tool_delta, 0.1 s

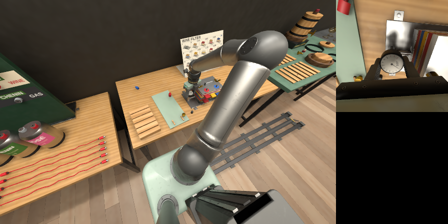R 160 603 557, 2 100 -2, 83 0 56, 49. Base. Camera 676, 0 83 56, 100 0 0

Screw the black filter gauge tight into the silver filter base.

R500500500500500500510
